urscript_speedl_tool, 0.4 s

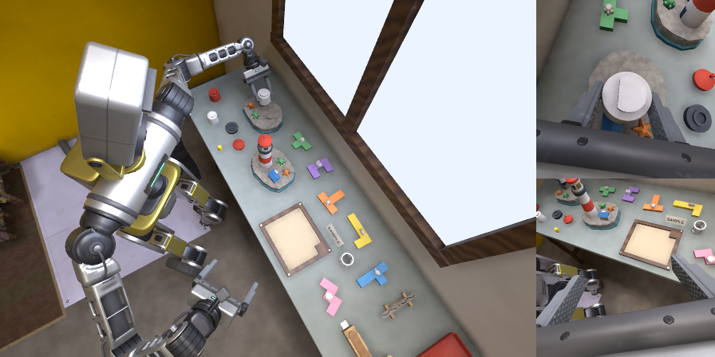R -86 815 66, 35 67 65, 88 0 -47, 110. L -15 1061 824, 34 73 -59, -87 0 -50, 55. Base. Camera 1175, 0 92 38, 100 0 0

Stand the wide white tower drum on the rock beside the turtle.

speedl(in_tool([0.000, 0.000, 0.000, 0.00, 0.00, 0.00]), a=5) # right
rq_move(0) # right
speedl(in_tool([0.028, 0.000, 0.136, 0.00, 0.00, 0.00]), a=5) # left
rq_move(141) # left
set_base([0.000, 0.000, 0.000])
